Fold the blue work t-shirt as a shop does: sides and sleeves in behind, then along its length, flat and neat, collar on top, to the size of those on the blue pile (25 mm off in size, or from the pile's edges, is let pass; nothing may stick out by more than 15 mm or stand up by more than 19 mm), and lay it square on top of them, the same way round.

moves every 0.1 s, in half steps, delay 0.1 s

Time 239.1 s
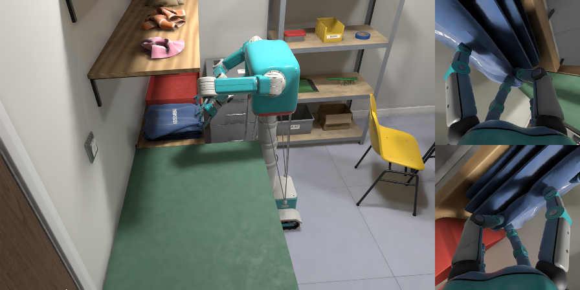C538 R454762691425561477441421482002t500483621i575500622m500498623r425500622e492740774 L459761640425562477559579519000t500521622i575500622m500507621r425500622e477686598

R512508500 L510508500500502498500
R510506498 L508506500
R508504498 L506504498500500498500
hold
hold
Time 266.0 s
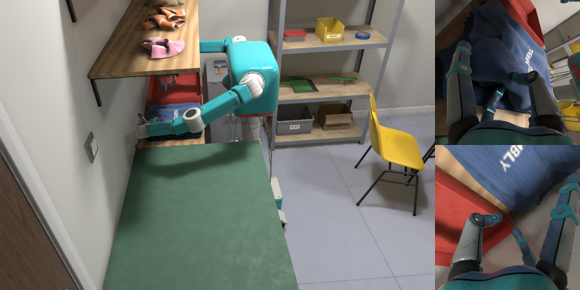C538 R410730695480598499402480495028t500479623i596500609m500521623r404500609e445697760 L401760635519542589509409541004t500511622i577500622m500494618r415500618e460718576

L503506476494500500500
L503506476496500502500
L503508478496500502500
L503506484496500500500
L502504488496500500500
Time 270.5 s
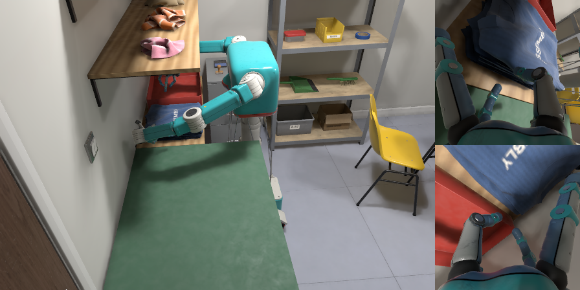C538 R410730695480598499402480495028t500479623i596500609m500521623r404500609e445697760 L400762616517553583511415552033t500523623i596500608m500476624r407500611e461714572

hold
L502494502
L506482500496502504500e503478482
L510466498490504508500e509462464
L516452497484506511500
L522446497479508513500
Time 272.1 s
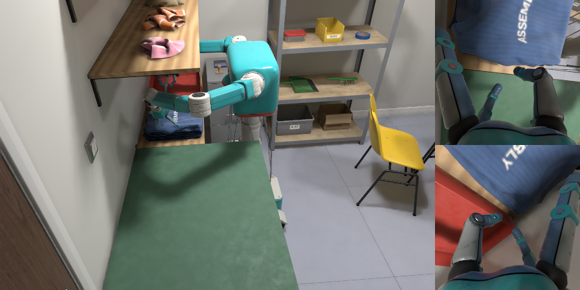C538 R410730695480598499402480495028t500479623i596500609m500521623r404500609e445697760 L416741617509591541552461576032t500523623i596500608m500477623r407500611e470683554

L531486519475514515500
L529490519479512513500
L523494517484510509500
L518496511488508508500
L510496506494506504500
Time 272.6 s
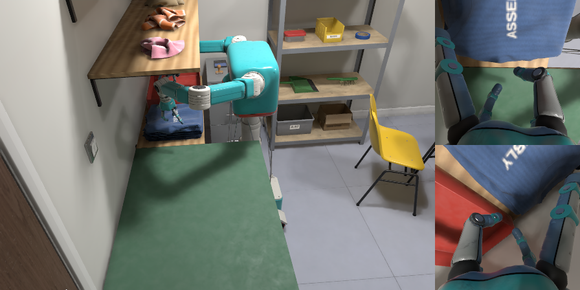C538 R410730695480598499402480495028t500479623i596500609m500521623r404500609e445697760 L423739621501598521565484574032t500523623i596500608m500477623r407500611e470676556

L504494502498502502500
hold
hold
R500500500498506498500t500496500m500504500 L502498500
R500502500496514498500t500493500m500507500e500494502
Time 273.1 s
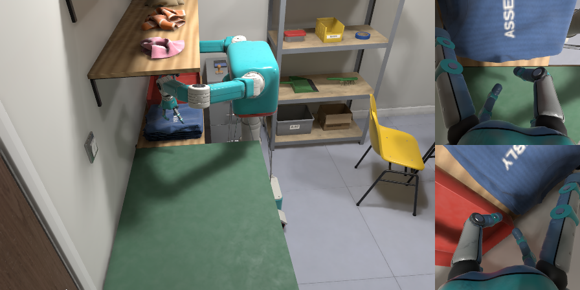C538 R410730695480598499402480495028t500479623i596500609m500521623r404500609e445697760 L424738622499598517567488573032t500523623i596500608m500477623r407500611e470675557

R498504498494522496500e500484504
R498506498492526494500
R498510496490530494500
R496512498490532494500
R496510498490534492500
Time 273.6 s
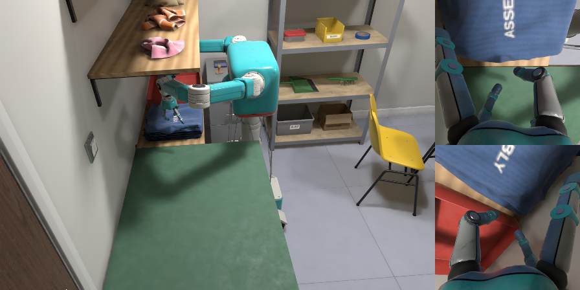C538 R409732694484599497403485517042t500472623i596500609m500528623r404500609e445696760 L424739622499598518567488573032t500523623i596500608m500477623r407500611e470675557

R496512498488534492500
R496514498488534494500
R494514498490534494500
R494514498490534492500
R494514498490534492500
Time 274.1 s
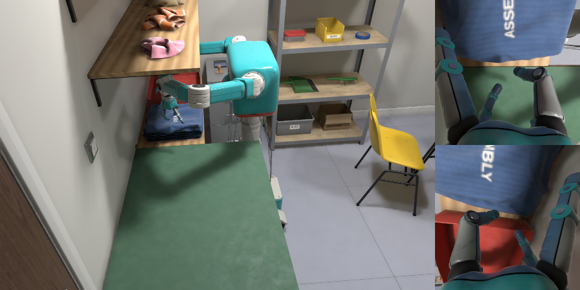C538 R407737694489599491413495548042t500472623i596500609m500528623r404500609e445701760 L424738622499598518567488573032t500523623i596500608m500477623r407500611e470675557

R494514498490534494500
R494514498490534494500
R494514498490534492500
R494516498492534490500
R494516498492534488500
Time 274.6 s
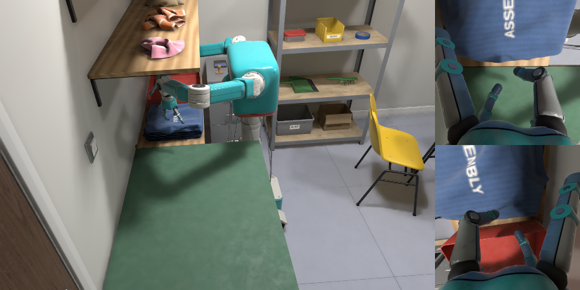C538 R405741693493599485433507574042t500472623i596500609m500528623r404500609e446706760 L424738622499598518567488573032t500523623i596500608m500477623r407500611e470675557

R494516498492534488500
R492518498494534488500e502508496
R492518498494534490500
R492518498494534490500
R492520500494534488500
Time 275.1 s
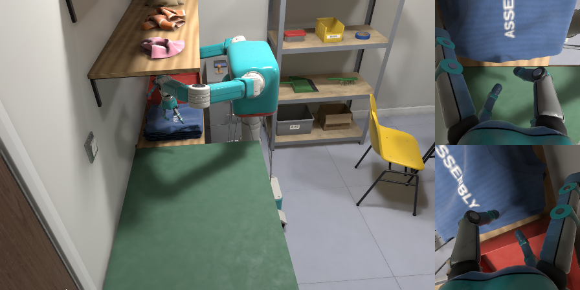C538 R403747692498598480462518591042t500472623i596500609m500528623r404500609e447709758 L424738622499598518567488573032t500523623i596500608m500477623r407500611e470675557

R492516500494530490500
R494514498494528490500
R494512498496522492500
R496508500498516496500
R500502500498508498500
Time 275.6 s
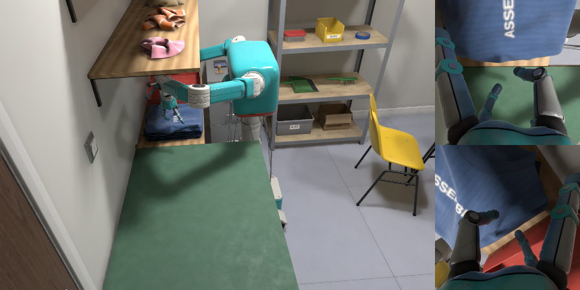C538 R400752691502597475491525596042t500472623i596500609m500528623r404500609e447713757 L424739622499598518567488573032t500523623i596500608m500477623r407500611e470675557

R502498500
hold
hold
hold
R502506500
R502514500
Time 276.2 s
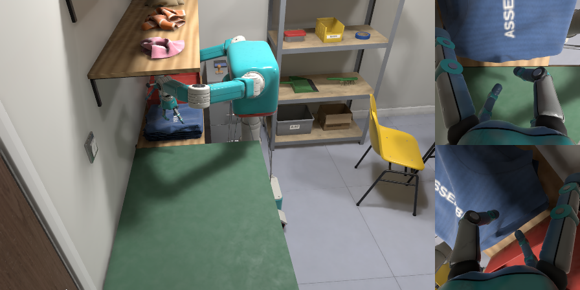C538 R400753691502597474495526596042t500472623i596500609m500528623r404500609e447714757 L424738622499598518567488573032t500523623i596500608m500477623r407500611e470675557

R502524500
R502530498
R502532498500502502500
R502530500
R502526500
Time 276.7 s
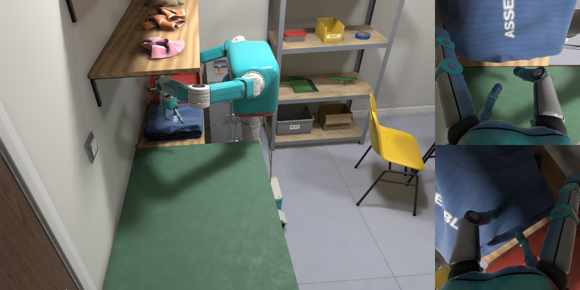C538 R400761691501597474495526596042t500472623i596500609m500528623r404500609e449717756 L424739622499598518567488573032t500523623i596500608m500477623r407500611e470675557

R502518500
R502508500
hold
hold
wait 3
R500498500
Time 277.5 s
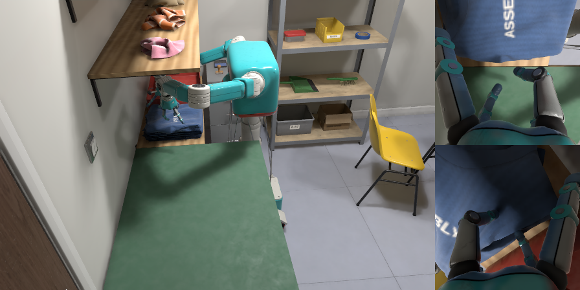C538 R400765691501597474495526596042t500472623i596500609m500528623r404500609e449720756 L424738622499598518567488573032t500523623i596500608m500477623r407500611e470675557

hold
hold
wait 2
R502500500
R502502500
R502504500
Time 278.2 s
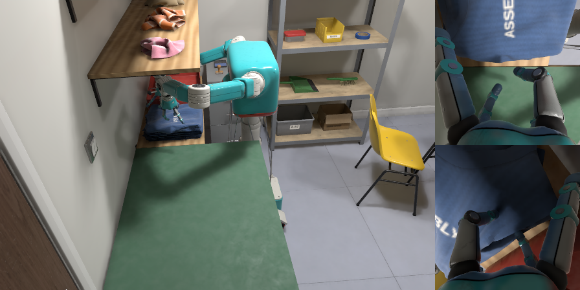C538 R400765691501597474495526596042t500472623i596500609m500528623r404500609e449720756 L424738622499598518567488573032t500523623i596500608m500477623r407500611e470675557

R502504500
hold
R502504500
hold
hold
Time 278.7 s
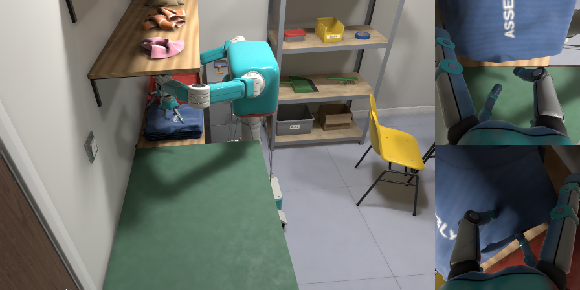C538 R400766691501597474495526596042t500472623i596500609m500527623r404500609e450720756 L424739622499598518567488573032t500523623i596500608m500477623r407500611e470675557

hold
R502500498
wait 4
R502502498
R502502496
R502502494
R502502492
R502502492
R502504490
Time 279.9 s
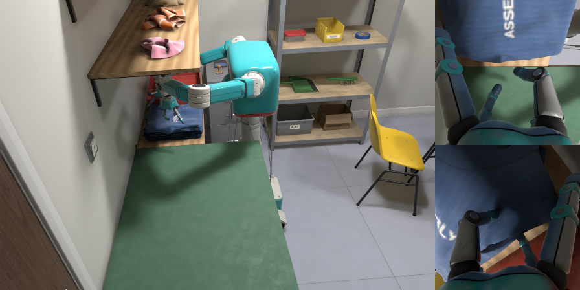C538 R400767691501597474495526597043t500473623i596500609m500529623r404500609e449720755 L424739622499598518567488573032t500523623i596500608m500477623r407500611e470675557

R502504490
R504502490t500499500m500497501
R504502490t500503499m500495499
Rt500507498i498500502m500490497r503500503
R504504492t500509497i494500505m500485495r505500504
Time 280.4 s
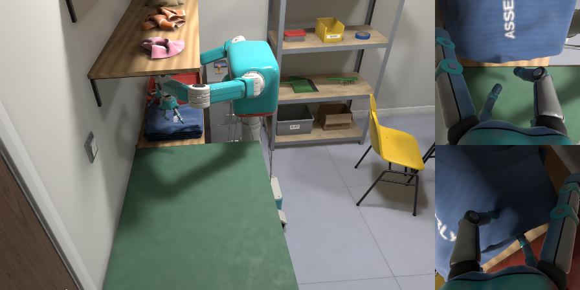C538 R400767690500597475495525597043t500474623i596500609m500530623r404500609e449720754 L424739622499598517567488573032t500523623i596500608m500477623r407500611e470675557

Ri493500505r505500504
Rt500504499i494500505m500491498r505500504
R504500498t500501500i495500504m500496499r505500504
Rt500499501i494500504m500498500r505500504
Ri499500501m500499501
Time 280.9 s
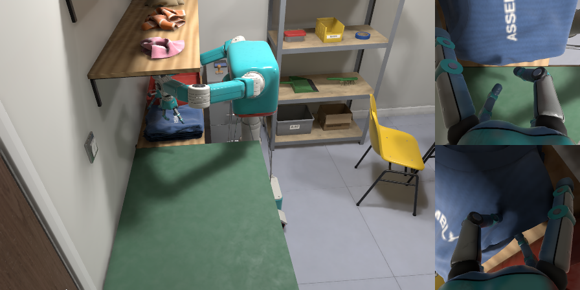C538 R400767689501597474495526596031t500480621i589500614m500524621r409500613e449721754 L424738622499598518567488573032t500523623i596500608m500477623r407500611e470675557

Rt500498501i502500498m500500501r501500501
Ri503500498m500501501r498500498
Rt500503499i504500497m500493498r496500497
Rt500512495i504500497m500481492r498500498
R504502498t500520489i501500499m500470483r499500500
Rt500520489i497500502m500468481r503500502
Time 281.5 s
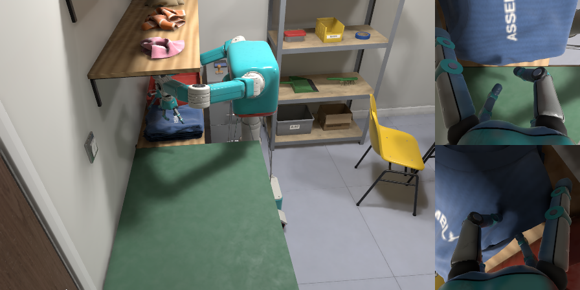C538 R400767689501597474495526596028t500481621i590500614m500523621r410500614e449721754 L424739622499598518567488573032t500523623i596500608m500477623r407500611e470675557

Rt500515492i496500503m500476485r505500504
R500502502i495500504m500483490
Rt500513493i495500503
R502502502t500514492i498500501m500481488
Rt500515491i499500501m500480487r502500501
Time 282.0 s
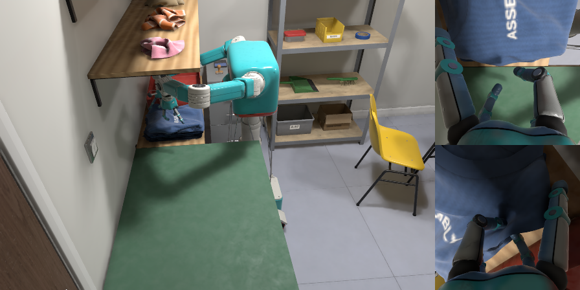C538 R400767689501596474495526596005t500490618i585500618m500508616r414500617e449721754 L424739622499598518567488573032t500523623i596500608m500477623r407500611e470675557

Rt500517491i497500502m500479487
Rt500518490i497500502m500478486
Ri499500500m500478485r503500502
Rt500519488m500477483r504500503
R502504502i499500500m500476483
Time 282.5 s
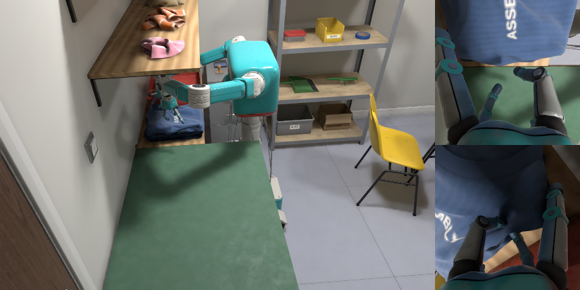C538 R400767689501596473495527596004t500491620i582500619m500508618r415500617e449721754 L424739622499598518567488573032t500523623i596500608m500477623r407500611e470675557

Ri497500502m500476482r501500501
R502504502i495500502r499500499
Ri496500502
Ri498500501
R502502502i497500501
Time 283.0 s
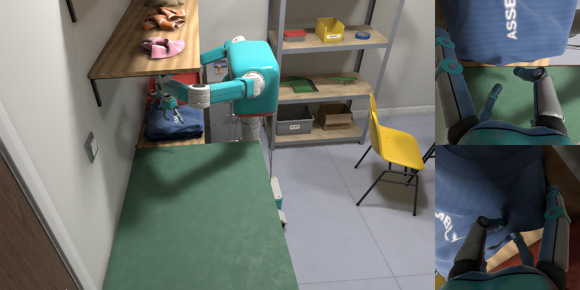C538 R400767689501596473495527596004t500492620i578500621m500509619r417500619e449721754 L424739622499598518567488573032t500523623i596500608m500477623r407500611e470675557

Ri498500501
hold
R502504502i499500500
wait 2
R502496500498500498500
R502488500494500498500
R502480500490500500500t500519487
R502472498486500499500
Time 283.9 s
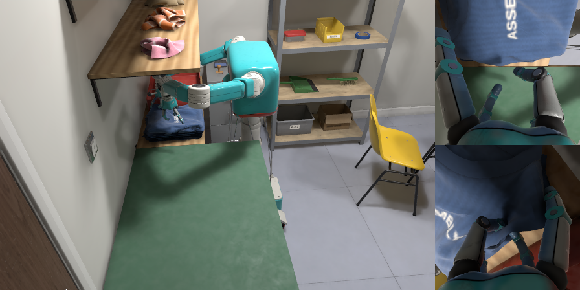C538 R400766688502596471495529596004t500491620i575500622m500509619r419500620e450721755 L424739622499598518567488573032t500523623i596500608m500477623r407500611e470675557

R500472494482500499500
R500476492478500499500
R502478494474500497500
R502480494472500497500
R502482492472500499500t500519486
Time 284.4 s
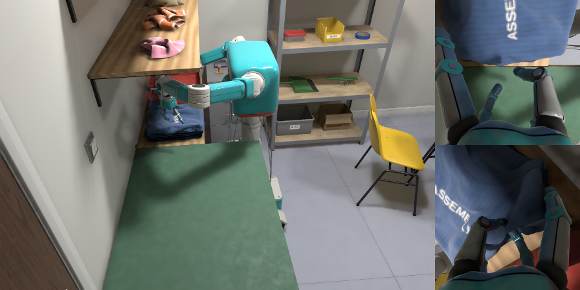C538 R400760687503589454495546589004t500491621i575500622m500508619r419500620e451723759 L424738622499598518567488573032t500523623i596500608m500477623r407500611e470675557

R504484492472500499500m500476482
R504486492472500499500
R502486490472500499500
R502490490474500497500
R504494490476500497500
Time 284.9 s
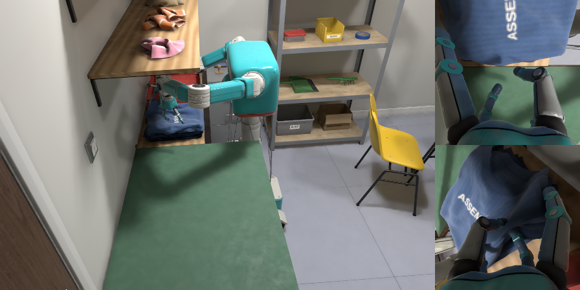C538 R400756684504574433496568574003t500491621i575500622m500508618r419500620e455730762 L424738622499598518567488573032t500523623i596500608m500477623r407500611e470675557

R504496492480500499500
R502498494486500499500t500520485
R502498496
R502496498498500500500
hold
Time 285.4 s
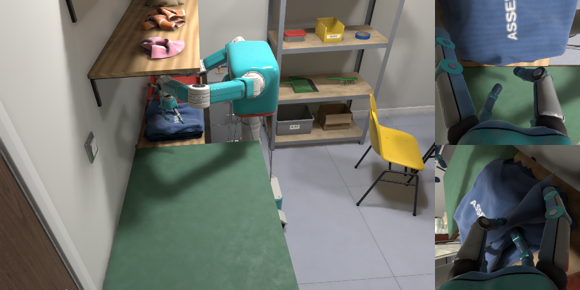C538 R401755682505563422497578562003t500491621i575500622m500507618r419500620e457734762 L424738622499598518567488573032t500523623i596500608m500477623r407500611e470675557

hold
hold
hold
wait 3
R502496490492500500500
R505496478484502499500
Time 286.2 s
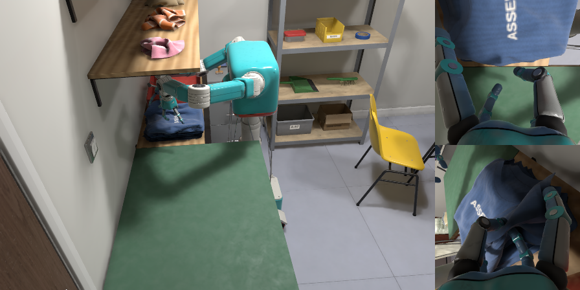C538 R401755681505562422497579562003t500491621i575500622m500507618r419500620e458734762 L424738622499598518567488573032t500523623i596500608m500477623r407500611e470675557

R507498472478502499500
R505500472476500501500
R503510478
R505520484
R504524490502500500500
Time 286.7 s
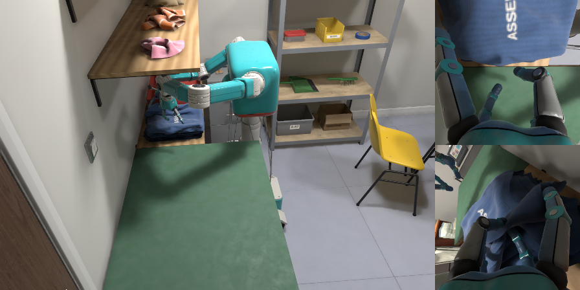C538 R401756674504549413497587549003t500490621i575500622m500507618r419500620e460739758 L424739622499598518567488573032t500523623i596500608m500477623r407500611e470675557

R502522496
R502512498502500500500
hold
hold
hold
hold
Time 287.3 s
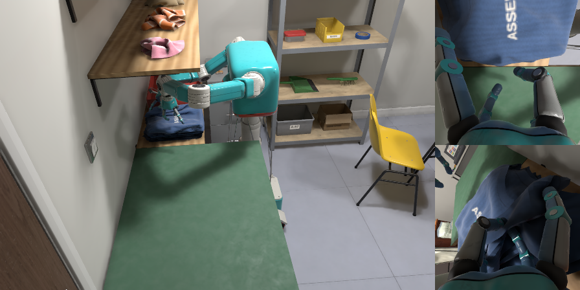C538 R402761673504550414497587550003t500490621i575500622m500507618r419500620e461741756 L424739622499598518567488573032t500523623i596500608m500477623r407500611e470675557

R500498506502500500500
R500498510504500500500
R499498516506500500500
R501500520506500500500
R501500522508500500500
R499500524510500500500
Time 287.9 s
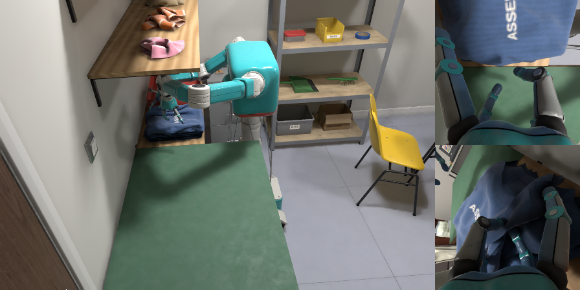C538 R401761677505553416497585553003t500490621i575500622m500507618r419500620e461740758 L424739622499598518567488573032t500523623i596500608m500477623r407500611e470675557

R497500524512500500500
R499500526514500501500
R499500526516500503500
R499502524516500503500
R499500524518500501500
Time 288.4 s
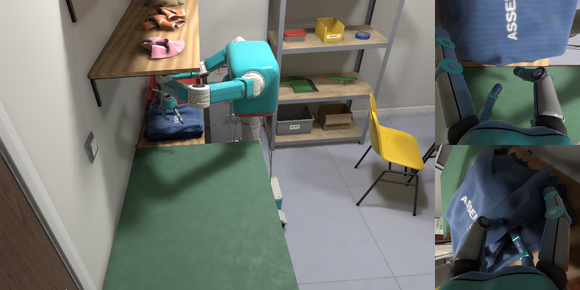C538 R401763684504563423497577563003t500491621i575500622m500507618r419500620e460737762 L424739622499598518567488573032t500523623i596500608m500477623r407500611e470675557

R499500524522500501500
R499502522522500501500
R499502520522500501500
R499500516518500503500e488478508
R500500512514500503500
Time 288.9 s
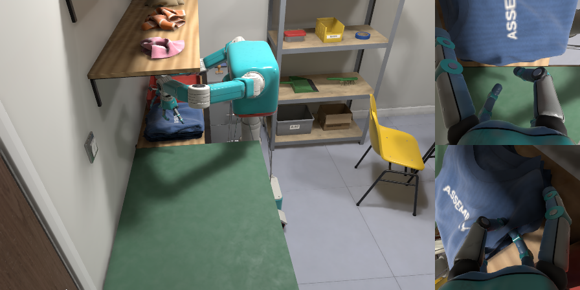C538 R400765690503577436496564577003t500491621i575500622m500508618r419500620e457732764 L424739622499598518567488573032t500523623i596500608m500477623r407500611e470675557

R502498506508500500500m500476482
hold
R502496500
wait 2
Rt500517488i503500499m500479485r496500498
Rt500505496i509500495m500493496r491500494
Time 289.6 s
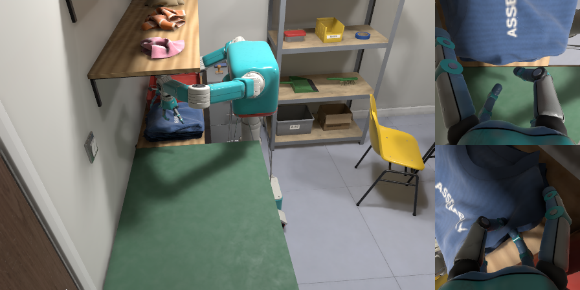C538 R400765692503581442496559581003t500491621i575500622m500508619r418500620e456730765 L424739622499598518567488573032t500523623i596500608m500477623r407500611e470675557

Rt500492501i517500490m500508503r487500490
Rt500489502m500513504r490500492
Rt500488502i510500493m500515504
Ri507500494r494500495
Rt500498500i505500496m500504501
